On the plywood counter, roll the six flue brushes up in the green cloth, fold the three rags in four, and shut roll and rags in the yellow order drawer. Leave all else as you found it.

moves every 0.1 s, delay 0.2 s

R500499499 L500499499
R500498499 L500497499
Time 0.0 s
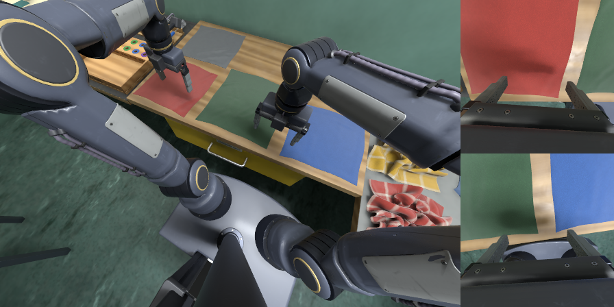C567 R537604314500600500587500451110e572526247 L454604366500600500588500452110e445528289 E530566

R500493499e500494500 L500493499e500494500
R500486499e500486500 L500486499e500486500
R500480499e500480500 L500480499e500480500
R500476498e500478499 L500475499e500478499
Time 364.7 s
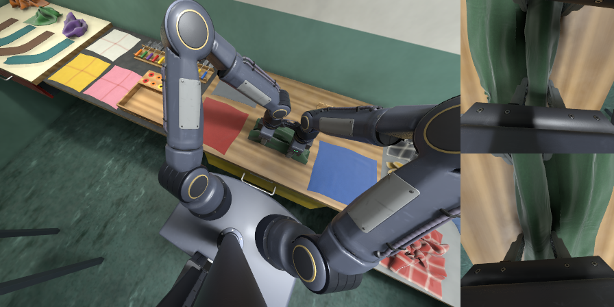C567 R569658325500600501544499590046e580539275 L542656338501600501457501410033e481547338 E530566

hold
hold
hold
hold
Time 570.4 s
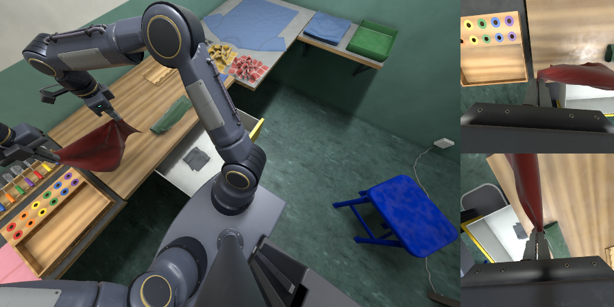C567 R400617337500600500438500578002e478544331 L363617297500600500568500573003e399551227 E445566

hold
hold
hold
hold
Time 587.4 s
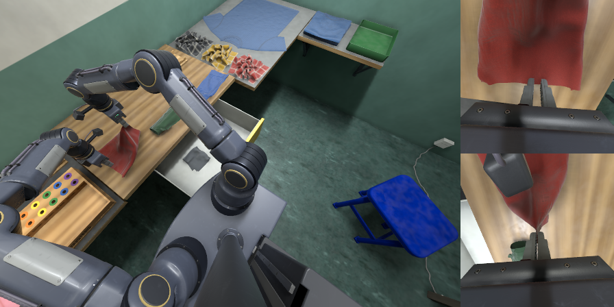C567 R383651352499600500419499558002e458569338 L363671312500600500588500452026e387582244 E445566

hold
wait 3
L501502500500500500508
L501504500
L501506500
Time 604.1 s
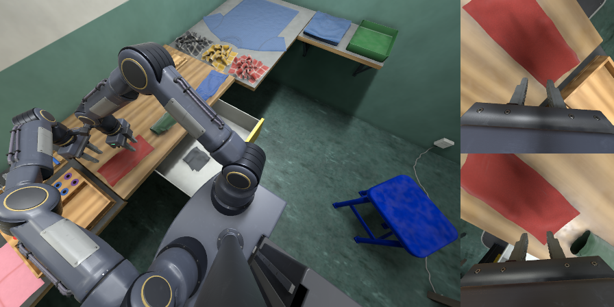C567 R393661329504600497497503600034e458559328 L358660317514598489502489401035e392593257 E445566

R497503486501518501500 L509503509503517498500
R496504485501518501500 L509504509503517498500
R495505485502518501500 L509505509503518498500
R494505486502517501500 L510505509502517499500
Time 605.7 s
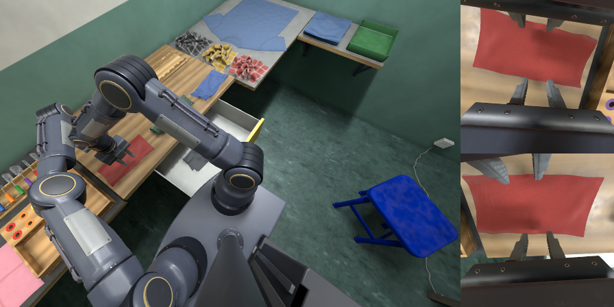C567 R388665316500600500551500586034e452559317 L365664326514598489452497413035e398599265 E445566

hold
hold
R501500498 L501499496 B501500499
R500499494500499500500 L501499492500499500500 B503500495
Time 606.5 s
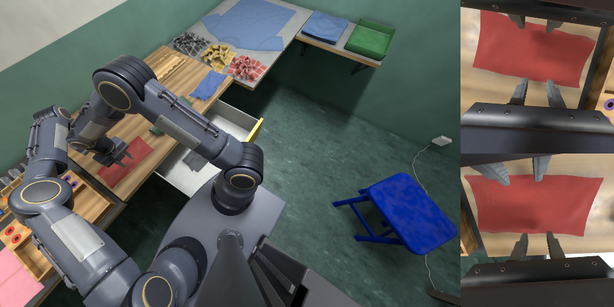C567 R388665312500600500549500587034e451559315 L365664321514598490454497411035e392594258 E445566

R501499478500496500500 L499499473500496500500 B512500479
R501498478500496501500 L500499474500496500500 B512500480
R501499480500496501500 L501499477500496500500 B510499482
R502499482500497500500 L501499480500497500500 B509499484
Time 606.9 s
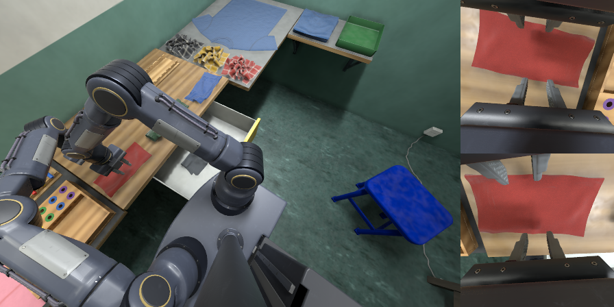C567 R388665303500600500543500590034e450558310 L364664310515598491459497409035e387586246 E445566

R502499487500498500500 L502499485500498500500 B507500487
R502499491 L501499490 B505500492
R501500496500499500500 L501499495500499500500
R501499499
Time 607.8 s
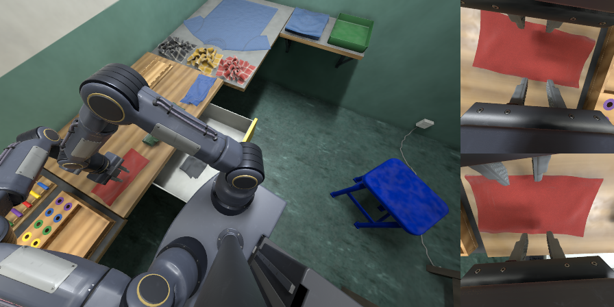C567 R389665297500600500540500592034e450558308 L364664304515598491463497407035e385582240 E445566

R500512496500505500500 L504513505502507500500
R500514495500506500500 L503515506502508501500
R500516495500507500500 L504516506501508501500
R500516496500506500500 L504516505501507500500
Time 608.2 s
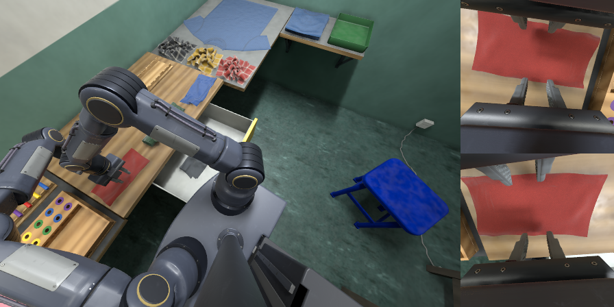C567 R388669296500600500545500589034e447560306 L365668305515599492456499410035e384585241 E445566

R500514498 L503514503501505500500
R501510499 L502510501
R501507500 L501506500
R501504500 L501504500
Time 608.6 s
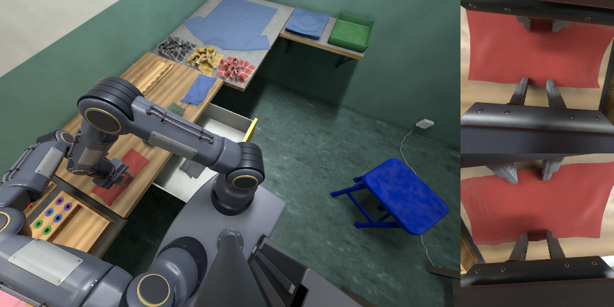C567 R388675294501600500551500586034e445564305 L366675307514599492449500414035e384589243 E445566

hold
hold
R501502500500500500496 L501500500500500500496
hold
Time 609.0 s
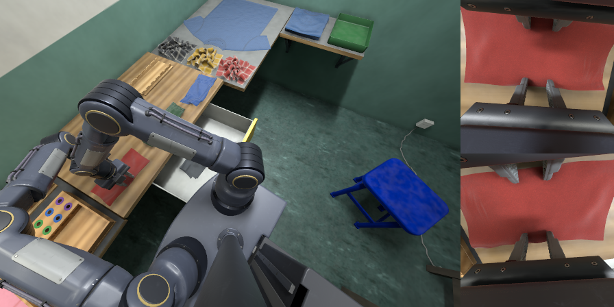C567 R388676294500600500551500586034e444564305 L366676307513599492449500414035e384590243 E445566

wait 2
R501502500500500500496
L501501499500500500496
R502502500500500500496
L501500499500500500496
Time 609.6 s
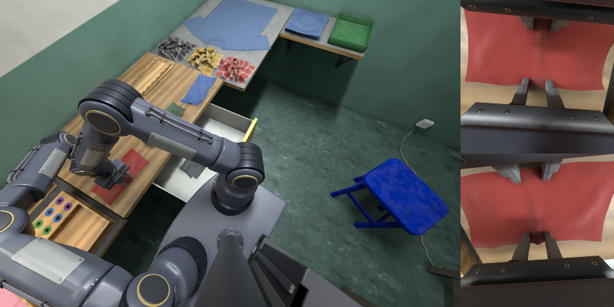C567 R387676294500600500551500586028e444564305 L366676307513599492449500414027e384590243 E445566

R502502500500500500496
L501501499500500500496
R502502499500500500496
L501500499499500500496
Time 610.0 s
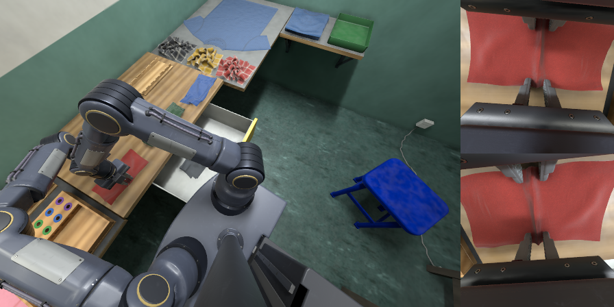C567 R388676294500600500551500586021e444564305 L366676307514599492449501414019e384590243 E445566

R502502500500500500496
L501501499500500500496
R502502500500500500496
L501500499500500501497
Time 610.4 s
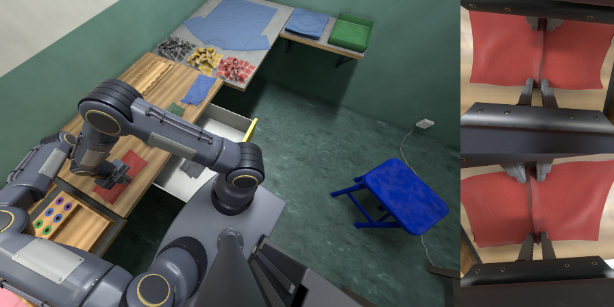C567 R388676294500600500551500586014e444564305 L366676307514599492449500414012e384590243 E445566

R502502500500500500497
L501501500500500500497
R502502500500500500497
hold
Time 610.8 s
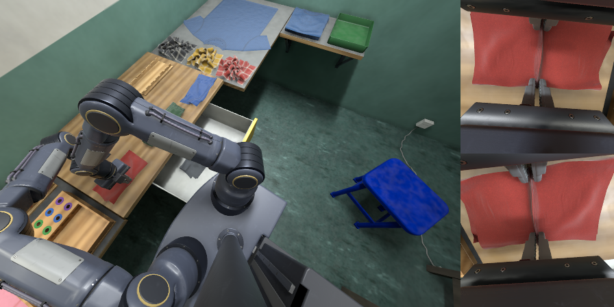C567 R388676294500600500551500586004e444564305 L366676307513599492449500414004e384589243 E445566

hold
hold
L502501499500500500506
R502502499500500499506
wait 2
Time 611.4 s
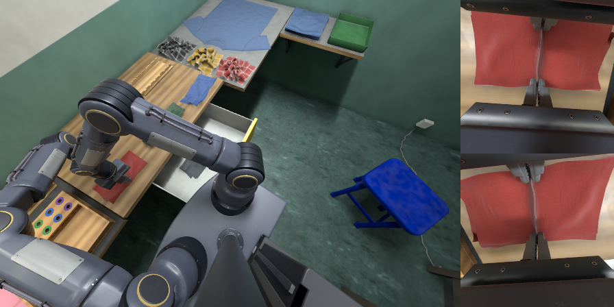C567 R388676294500600500551500586002e444564305 L366676307513599492449500414004e384589243 E445566

hold
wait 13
R501502499500500500492 L501501499499500500492
hold
hold
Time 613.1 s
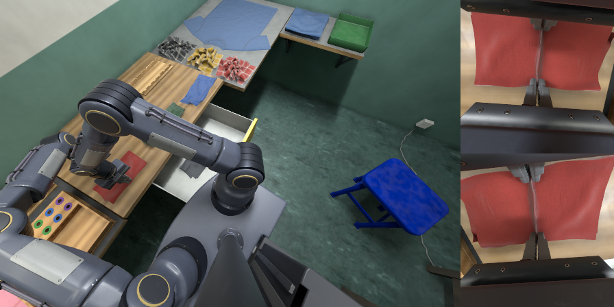C567 R388676294500600500551500586003e444564305 L366676307513599492449500414004e384589243 E445566

hold
hold
hold
hold
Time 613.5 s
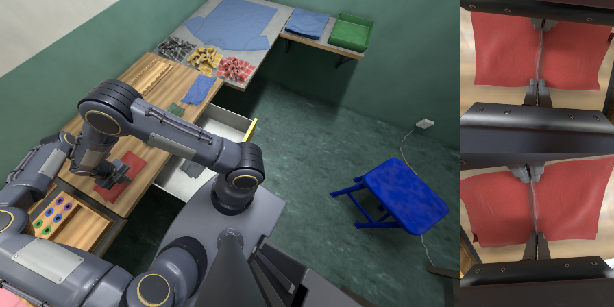C567 R388676294500600500551500586002e444564305 L366676307513599492449500414003e384590243 E445566

R502502500500500500534
hold
hold
hold
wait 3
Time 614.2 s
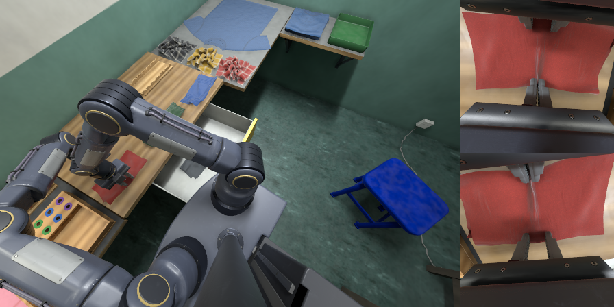C567 R388676294500600500552500586036e444564305 L366676307514599492449500414003e384590243 E445566

hold
hold
R501501499
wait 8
R502500500500499501500
R502498499501499502500
R503497499502500504500
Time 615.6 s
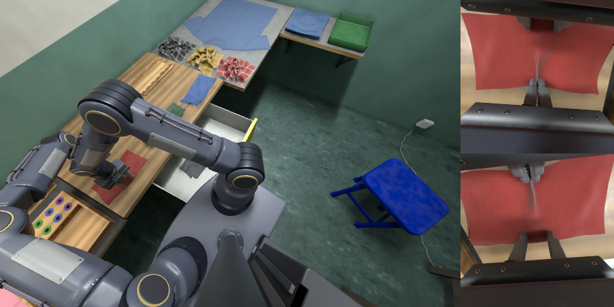C567 R388676294500600500551500586036e444564305 L366676307514599492449500414003e384590243 E445566

R503496498503500505500
R503497499503500505500
R503498498503500505500
R503499499503500505500
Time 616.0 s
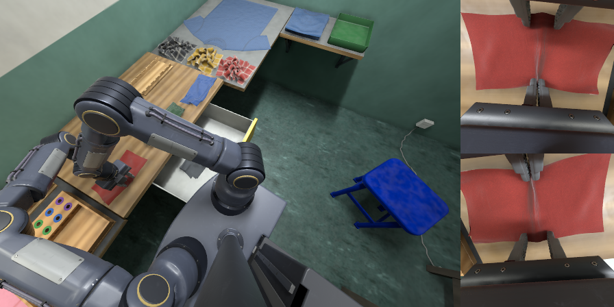C567 R388675294494600503551500586036e446560302 L366676307514599492449500414003e384589243 E445566

R504499498504500506500
R504499498504500506500
R504499498504500505500
R502501500502500503500
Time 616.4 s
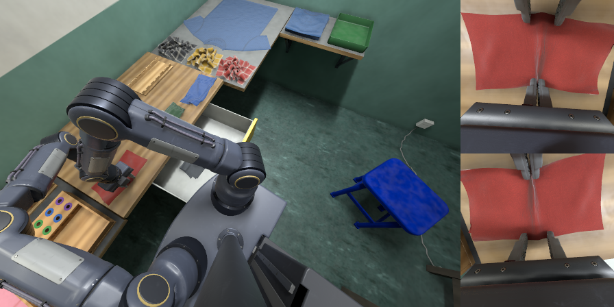C567 R390675293485599508551500586036e448557296 L366676307514599492449500414003e384589243 E445566

R501504500501500502500
R501505501
R499503500
R498502501
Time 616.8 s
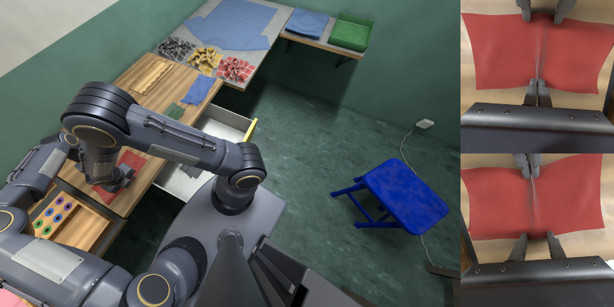C567 R390676293482598511551500586036e448557294 L366676307514599492449500414003e384590243 E445566

R497502502
R497502503
R498502503
R499502502
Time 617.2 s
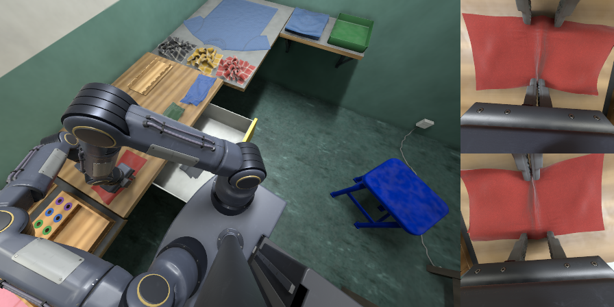C567 R388676294482598510551500586036e447557294 L366676307513599492449500414003e384590244 E445566

hold
hold
hold
R501502501500500500496
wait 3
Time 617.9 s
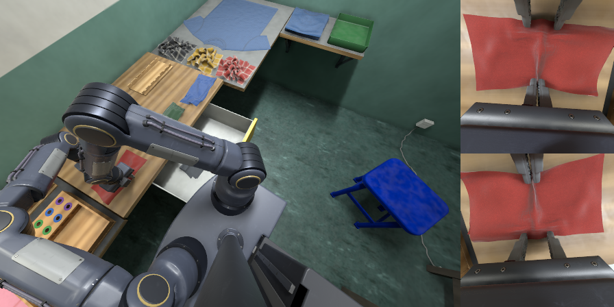C567 R388676294482598510551500586036e447558295 L366676307513599492449500414003e384590244 E445566

hold
R501502500500501500496
hold
R501502500500500500496
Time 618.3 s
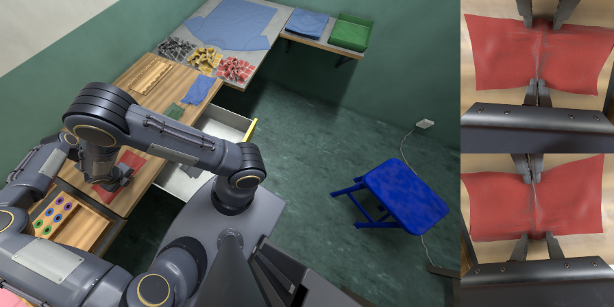C567 R388676294482598510551500586029e447558295 L366676307514599492449500414003e384590244 E445566

hold
R502502501500500499496
hold
R502502501500500500496
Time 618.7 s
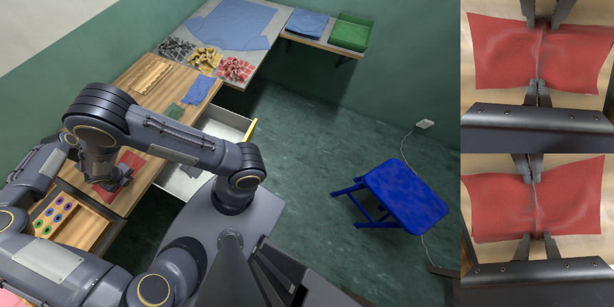C567 R388676294482598510551500586022e447558295 L366676307514599492449500414003e384590244 E445566

hold
R502502500501500500496
hold
R501502500500500499496
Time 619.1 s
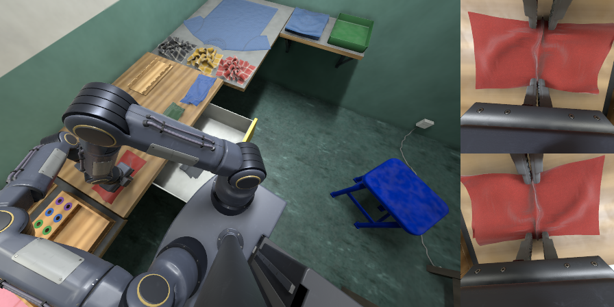C567 R388676294481598511551500586015e447557294 L366676307514599492449500414003e384590243 E445566

hold
R502502501500500499497
hold
R502502501500500500497
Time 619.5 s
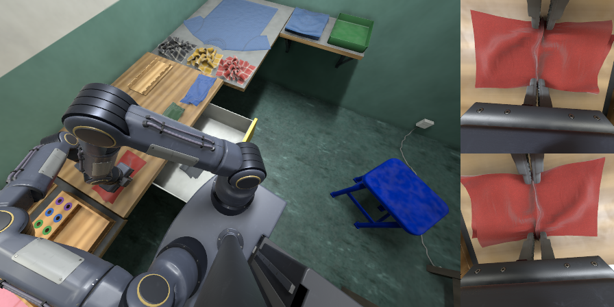C567 R388676294482598511551500586007e447558295 L366676307514599492449500414003e384590244 E445566

hold
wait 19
R501502500500501499497
hold
R501502500500500500500
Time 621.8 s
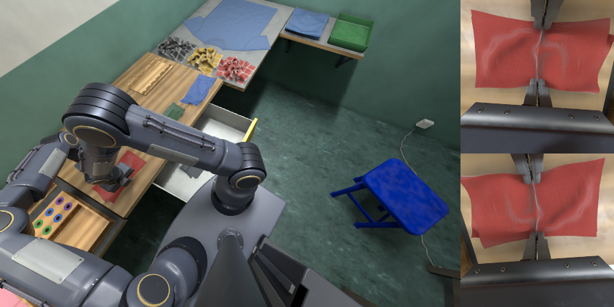C567 R388676294482598511551500586003e447558295 L366676307514599492449500414003e384590244 E445566

hold
hold
hold
hold
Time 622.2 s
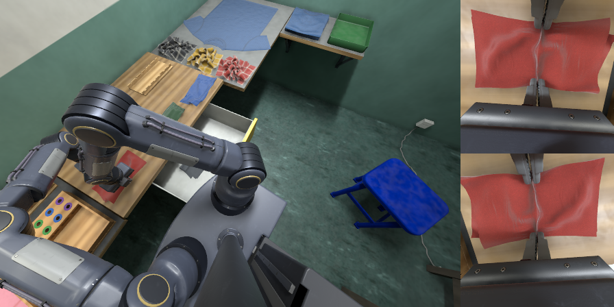C567 R388676294482598511551500586002e447558294 L366676307513599492449500414003e384590244 E445566

L501499500
L500496501
L498494502
L497493502
R502500500
R501498500
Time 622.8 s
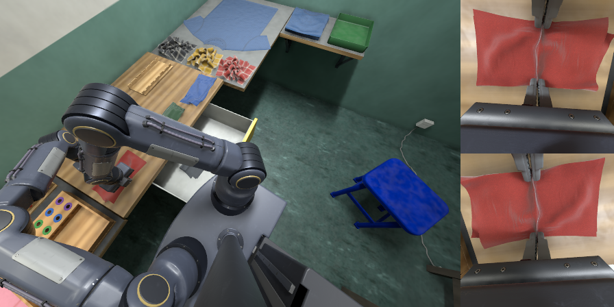C567 R388676294482598511551500586002e447557294 L365674308514599492449500414003e384589244 E445566

R499497501
R498497502 L501498500
R497498503
R496499503
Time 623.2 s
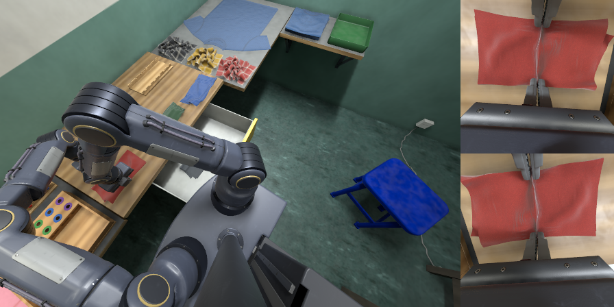C567 R387675294482598511551500586002e448557295 L365674308514599492449500414003e385589244 E445566

hold
hold
hold
hold
